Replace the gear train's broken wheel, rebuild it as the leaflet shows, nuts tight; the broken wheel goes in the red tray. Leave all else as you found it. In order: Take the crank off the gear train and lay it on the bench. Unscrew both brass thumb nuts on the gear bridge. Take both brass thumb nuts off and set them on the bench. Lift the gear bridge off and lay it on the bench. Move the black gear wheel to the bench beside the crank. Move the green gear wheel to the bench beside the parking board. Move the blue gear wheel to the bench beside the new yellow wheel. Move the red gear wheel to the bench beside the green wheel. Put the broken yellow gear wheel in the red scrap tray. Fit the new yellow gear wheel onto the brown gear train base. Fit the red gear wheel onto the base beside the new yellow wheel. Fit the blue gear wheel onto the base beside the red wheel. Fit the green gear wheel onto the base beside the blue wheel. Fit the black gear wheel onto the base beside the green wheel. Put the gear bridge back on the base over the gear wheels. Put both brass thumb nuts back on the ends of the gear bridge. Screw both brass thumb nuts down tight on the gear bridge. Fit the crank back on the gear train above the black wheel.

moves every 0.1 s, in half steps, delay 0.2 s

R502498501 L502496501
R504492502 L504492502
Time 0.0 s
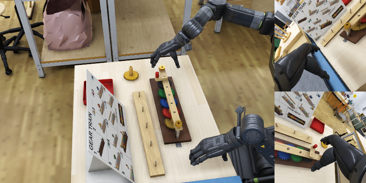C545 R532728524500600500400500510096t515488623i521606624m504606625r487607622l472604602e597692590 L563737403500600500600500491096t515512623i521394624m504394625r487393622l472396602e643738380

R504478502e506474496 L504478502e506476496
R505458503499500502500e513452496 L504460502499500502500e513454493
R504442500e518436491 L504444500e515436492
R506438501e517436488 L505440503e513432493
R502438501e515436487 L502438501e510430494
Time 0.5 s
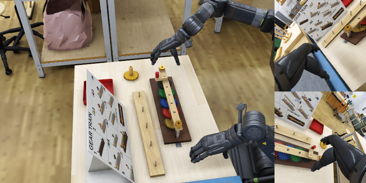C545 R533721524500600500400500510096t515488623i521606624m504606625r487607622l472604602e599684590 L564730403499600500600501490096t515512623i521394624m504394625r487393622l472396602e644731378

R501444503e514438489 L499444502e510434494
R501454503e513446491 L501452503e511442496
R501454503e512446490 L501452503e510444498
R501454503e512448490 L502452501e510444498
R501454503e512446490 L502452501e510444498
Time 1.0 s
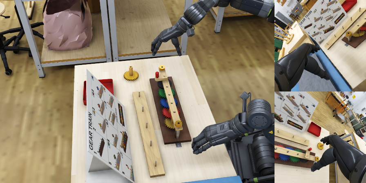C545 R533708524500600500400500510096t515488623i521606624m504606625r487607622l472604602e603670587 L564717403500600500600500491096t515512623i521394624m504394625r487393622l472396602e646714377

R502456501e509446491 L501452503e509442496
R501460503e509452491 L501458503e509446496
R501472503e506460492 L501470503e511454496
R501488503500500500500e503478495 Le510472498
L501496503500500500500
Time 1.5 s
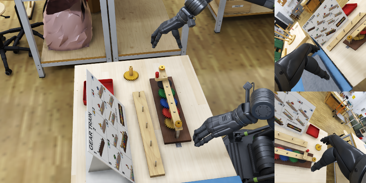C545 R532698524500600500400500510096t515488623i521606624m504606625r487607622l472604602e605657586 L563707403500600500600500491096t515512623i521394624m504394625r487393622l472396602e649701376

hold
hold
hold
L504494502
B504499504
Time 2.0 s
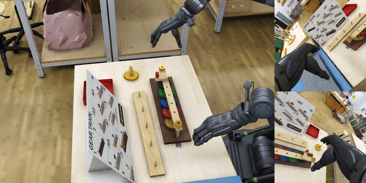C545 R532699524500600500400500510096t515488623i521606624m504606625r487607622l472604602e605657586 L563707403500600500600500491096t515512623i521394624m504394625r487393622l472396602e649700376

B514496517
B529493533
B541491547
B547489553
B546489552
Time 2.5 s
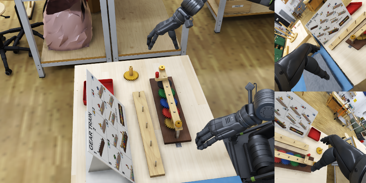C545 R522698515499600500400499501096t515488623i521606624m504606625r487607622l472604602e588657582 L564707397499600500600501499096t515512623i521394624m504394625r487393622l472396602e650700377

B539491545
B525494529
B511498513
hold
hold
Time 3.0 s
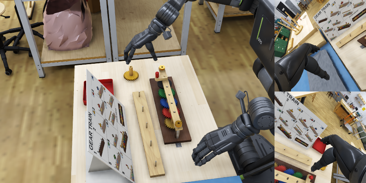C545 R504699498500600500401500488096t515488623i521606624m504606625r487607622l472604602e562656575 L560707387500600500599500512096t515512623i521394624m504394625r487393622l472396602e651700379

hold
hold
hold
hold
hold
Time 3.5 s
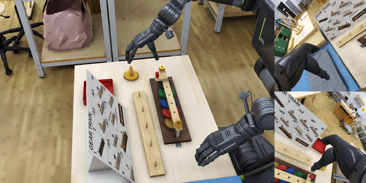C545 R505699499500600500401500488096t515488623i521606624m504606625r487607622l472604602e563656574 L561707387500600500599500512096t515512623i521394624m504394625r487393622l472396602e651700379

hold
hold
hold
hold
Lr500503501
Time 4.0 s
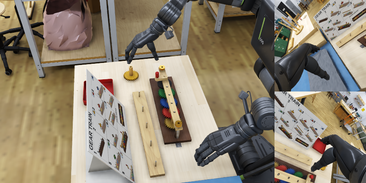C545 R505698499500600500401500488096t515488623i521606624m504606625r487607622l472604602e563656574 L561707387500600500599500512096t515512623i521394624m504394625r487393622l472396602e651700379

Li501500500m501500500r500525500l501510505
Li502500500m502500500r501555484l504540505
Lr502559458l507562484
Li502500500r502538446l506552457
Lr502513462l503525456
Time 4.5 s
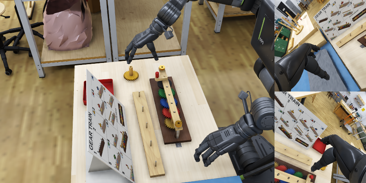C545 R505699499500600500401500488096t515488623i521606624m504606625r487607622l472604602e563656574 L561707387500600500599500512096t515512623i523395624m506394625r488447605l476437607e651700379

Ll500503473
Lr500500496l500500493
Lr500500498l501500498
Rr500498500 Ll501500498
Ri501500500m501500500r500475500l501490505 Ll500499497
Ri502500500m502500500r501445484l504460505 Ll500500499
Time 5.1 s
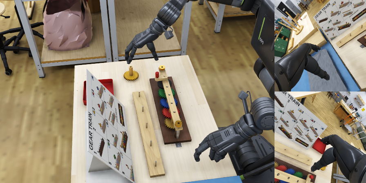C545 R505699499500600500401500488096t515488623i521606624m504606625r487606622l472604602e563656574 L561707387500600500599500512096t515512623i524395624m506394625r490460566l479462562e651700379

Rr502441459l507438484 Ll500500499
Ri502500500r502461446l506448457
Rr502487462l503475456
Rl500497475
Rr500500496l500500493
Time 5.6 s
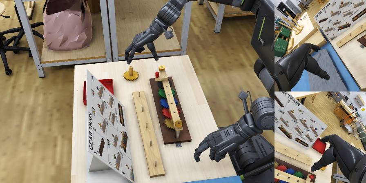C545 R505699499500600500401500488096t515488623i524605624m506606625r490540571l479538570e563656574 L561707387500600500599500512096t515512623i524395624m506394625r490460566l479461560e651700379

Rr500500498l501500498
R505500498496500498500l501500498
R509502491491502496500
R514506480482502491500l500500498e498508504
R522510469470504488500e497506505
R530510457459508479500e499512511
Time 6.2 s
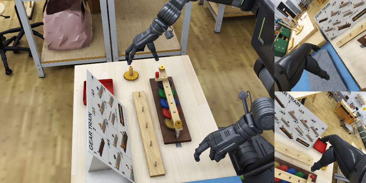C545 R506699497502600497401501489096t515488623i524605624m506606625r490540566l479539562e563657575 L561707387500600500599500512096t515512623i524395624m506394625r490460566l479461560e651700379

R539508448451512473500l500501499e500514513
R546500440441514466500e500520518
R551490434434518458500e501522521
R555480434425524449500e498530521
R555464434421530438500e502534528
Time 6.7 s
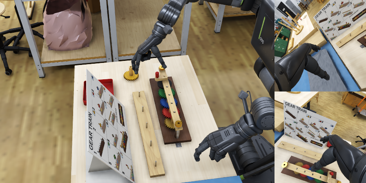C545 R515701483520588458402519493096t515488623i524605624m506606625r490540566l479539560e562661578 L561707387500600500599500512096t515512623i524395624m506394625r490460566l479461560e651699379

R550446440416534427500e502536528
R541426449412538416500e504536529
R528414467409542405500e505538531
R512404486407544395500e507540535
R491398509406544384500e509540536
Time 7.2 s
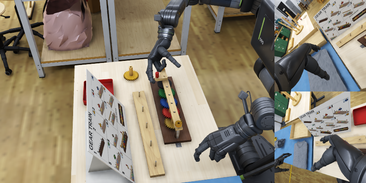C545 R527687466535522409427567488096t515488623i524605624m506606625r490540566l479539560e563669585 L561707387500600500599500512096t515512623i524395624m506394625r490460566l479461560e651700379

R472400533407542378500e513538540
R457404559405540372500e517530546
R448418581408538371500e519526547
R442440598409536370500e521524548
R441470609409534370500e522522549
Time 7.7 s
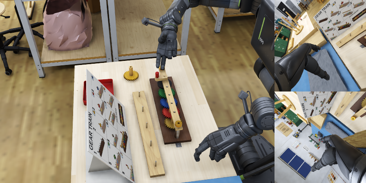C545 R520660472476441423499580440096t515488623i524605624m506606625r490540566l479539560e566676595 L561707387500600500599500512096t515512623i524395624m506394625r490460566l479461560e651700379

R442502616409534370500e523518547
R453534617411534373500e526520546
R465558615414536377500e527516545
R483582610418538378500e529514546
R505596603423540386500e529512541
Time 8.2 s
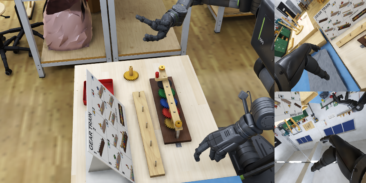C545 R503660500405477479522497402096t515488623i524605624m506606625r490540566l479539560e572680608 L561707387500600500599500512096t515512623i524395624m506394625r490460566l479461560e651700379

R524604595430544394500e528510538
R540606589436548399500e529510537
R557606582444550405500e528506534
R570598575454550412500e527504531
R578590568463548421500e524500528
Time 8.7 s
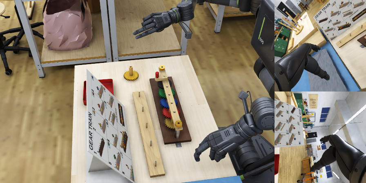C545 R507688525421562502458448426096t515488623i524605624m506606625r490540566l479539560e579683618 L561707387500600500599500512096t515512623i524395624m506394625r490460566l479461560e651700379

R581578561472546430500e522500524
R581566554478544440500e521502521
R579554548484542447500e518498518
R570546544489536454500
R560534537494530463500
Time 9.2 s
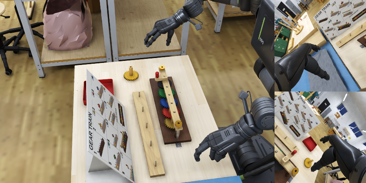C545 R527710540472596501410474465096t515488623i524605624m506606625r490540566l479539560e585684624 L561707387500600500599500512096t515512623i524395624m506394625r490460566l479461560e651700379

R550524529496524471500
R538516521499518479500
R526510515501512485500
R513506509
hold
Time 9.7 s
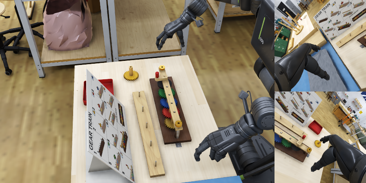C545 R541717547498600500401498486096t515488623i524605624m506606625r490540566l479539560e588684627 L561707387500600500599500512096t515512623i524395624m506394625r490460566l479461560e651700379

R501500503500500500500
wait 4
R499498502
hold
hold
hold
R499500497500508500500t500505501i500491501m500494500 L496506518500526500500t500495501i500509501m500506500
R497502492500518500500t500511501i500486501m500489500 L491514536500556500500t500489501i500514501m500511500
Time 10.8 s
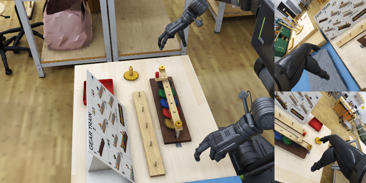C545 R542718548500600500401500488096t515488623i524605624m506606625r490540566l479539560e588684627 L561707387500600500599500512096t515512623i524395624m506394625r490460566l479461560e651700379

R494506486500530500500t500511501i500486500m500488500 L484524555500588500500t500489501i500514500m500512500
R489510481500538500500t500512500i500489500m500488500 L480528566500606500500t500487500i500511500m500512500e448522514
R487512476500546500500t500512500i500488500m500488500 L478532572500616500500t500488500i500512500m500512500e426526523
R487514473500552500500t500513500i500487500m500488500e449510432 L477532573502618501500t500487500i500513500m500512500e408526532
R486514471500554500500t500513500i500488500m500488500e448494429 L477532573502618501500t500487500i500512500m500512500e401512538
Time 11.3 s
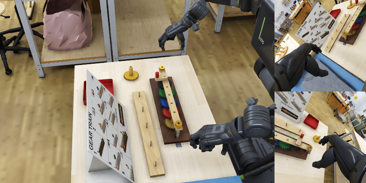C545 R541720544500600500401500514068t515504624i524586625m506589625r490540566l479539560e580686618 L558713399500600500583500445068t515495624i524414625m506411625r490460566l479461560e642704382

R486514471502556501500t500511500i500495500m500488500e451478429 L478532576500620500500t500489500i500505500m500512500e403486530
R487514473502556501500t500509500i500495500m500495500e454470430 L480530575500618500500t500492500i500504500m500505500e409458522
R488514474502556501500t500502500m500495500e459470430 L481530573500618500500t500498500m500504500e408444523
R489514472499556502500t500503500e463460430 L481532573502618501500t500502500i500501500m500501500e404442535
R487512471499556502500t500503499i500498499m500497499e468452430 L480532575502618501500t500492499i499505499m500506499r500500499l500499499e400442548
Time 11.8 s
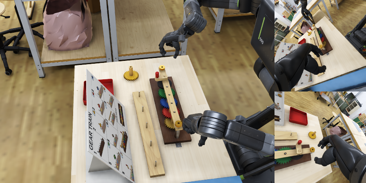C545 R537724537500600500418500557040t515519624i524573625m506575625r490540566l479539560e569682601 L552721417501600500498500400040t515481624i524426625m506425625r490460566l479461560e619699389

R487510473499556502500t501516497i499492499m500492498r500501498l500500498e473450428 L480532575500618500500t500498500i500501500m500501500r500499500l500499500e401438560
R487512473500556500500t500502500i500499500m500498500r500501500l501500500e478458428 L481532573499618502500t500492499i500503500m500504499e404440571
R488512474500554500500t501510498i499496499m500495499r500500498l500500499e483468431 L482530572499616502500t500502500i500498500m500498500r500500501l500500501e412436577
R489512472500552500500t499493502i500505501m501504501r500500501l500500501e486476433 L483530570500614500500i500498500e420436585
R492512476500548500500e491478437 L482530572500614500500e428440591
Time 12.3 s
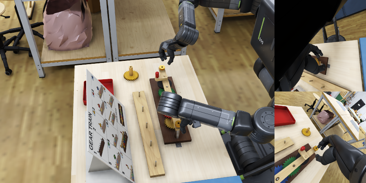C545 R533727530500600500453500588026t516527623i523568625m506569625r490541565l479539559e563672583 L546730435500600500415500447032t515476624i524429625m506429625r490459566l478460560e595684403

R491510478499542502500m500504501e495474444 L480530571500614500500e440454593
R493508483499534502500e496474453 L484530564500600500500e457462581
R496504487500528500500e498478463 L488526550500578500500e469466567
R499500493498516499500e500486478 L495516529500546500500e485472539
L499506511500520500500
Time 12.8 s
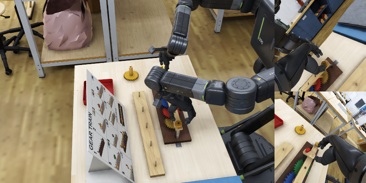C545 R531730525500600500485500599035t515522625i523572626m506572625r490541566l478539560e561666570 L541737450500600500405501530037t515479624i524427625m506427625r490460566l478461560e581673423

hold
R502500501500500500500 L502498501
hold
hold
hold
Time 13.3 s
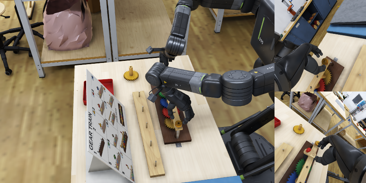C545 R531731524500600500488500599035t515522625i523572626m506572625r490541566l478539560e561665569 L541738451501600500408501539037t515479624i524427625m506427625r490460566l478461560e580671425

hold
hold
L504496500
R504496500
L504496502
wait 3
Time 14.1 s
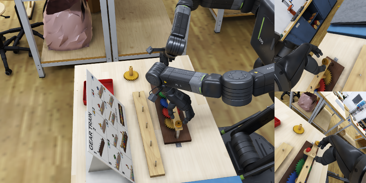C545 R531730524500600500488500599035t515522625i523572626m506572625r490541566l478539560e561665569 L541738451501600500408501539037t515479624i524427625m506427625r490460566l478461560e581671425

R500506500
R498516499500498500500e499498488
R498532499e500496487
R500540500e499506488
R502546501e498520490
R502546501
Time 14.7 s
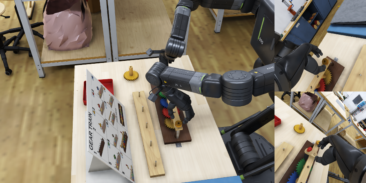C545 R531735524500600500487500599035t515522625i523572626m506572625r490541566l478539560e561665568 L541738451501600500408501539037t515479624i524427625m506427625r490460566l478461560e581671425

R502542501
R502538501
R502528501
R502520501
hold
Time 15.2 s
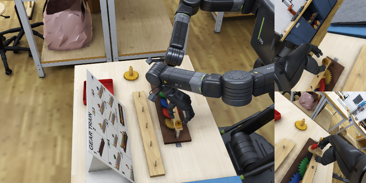C545 R531746524500600500487500599035t515522625i523572626m506572625r490541566l478539560e561671566 L541738451501600500408501539037t515479624i524427625m506427625r490460566l478461560e581671425

Rt501499500
Rt501498500
hold
Rt501498500
R502502501t501506500i500494500m500495500
R502492501t501511500i500489500m500489500
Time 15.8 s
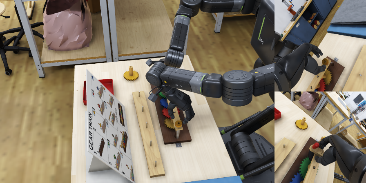C545 R531747523500600500487500599035t514522624i523572625m506572625r490541566l478539560e561672566 L541738451501600500408501539037t515479624i524427625m506427625r490460566l478461560e581671425

R502488501t501507499i500496499m500497499
Rt502518495i499491497m500492497r500500498l501500498
R504494502t503528489i498487495m500488494r500500497
Rt503528489i498484495m500486494l501500497
Rt502526490m499486495r500500497
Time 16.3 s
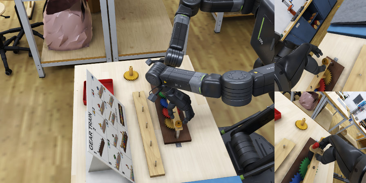C545 R531745523500600500487500599019t516531623i523565625m506565624r490541564l479539558e561671566 L541738451501600500408501539037t515479624i524427625m506427625r490460566l478461560e581671425

Rm499487495r500500497l501500498
R502492501l500500498
R502486501r500500497l500500498
R502472501
R502458501t503527489r500501497l500501498
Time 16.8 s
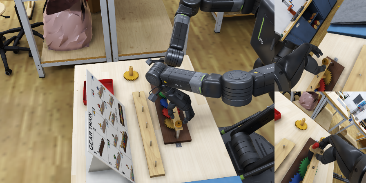C545 R531744523500600500487500599018t515531624i523564625m506564624r490540560l479540555e561670567 L541738451501600500408501539037t515479624i524427625m506427625r490460566l478461560e581671425

R511454514e503466517
R524464537e505458536
R539478564r499501498l500501498e510438552
R550490583e515442568 Le499502502
R556494593e520458581
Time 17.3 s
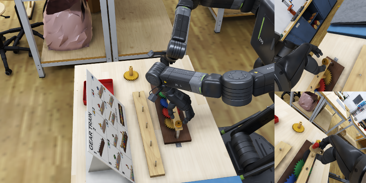C545 R534736529500600500487500599018t515531624i523564625m506564624r490541557l479541552e562662573 L541738451501600500408501539037t515479624i524427625m506427625r490460566l478461560e581671425

R560500595e522480589
R558498594
R558496594
R556510588503502499500
R551526577
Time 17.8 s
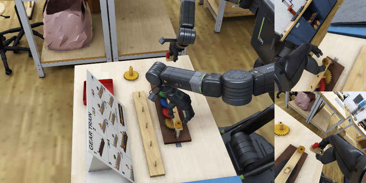C545 R548736553500600499487500599018t515531624i523564625m506564624r490542556l478541551e568655595 L541738451501600500408501539037t515479624i524427625m506427625r490460566l478461560e581671425

R537550556
R521570530
R507582508500500500500
R503586499
R501584498e489566490
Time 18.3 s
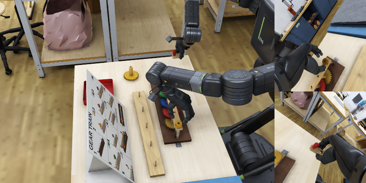C545 R555749565500600500487500599018t515531624i523564625m506564624r490542556l478541551e570662604 L541738452501600500408501539037t515479624i524427625m506427625r490460566l478461560e581671425

R503578499e496574496
R503562499e499562497
R503540499e500540496
R500522500 L503498499
R501516498
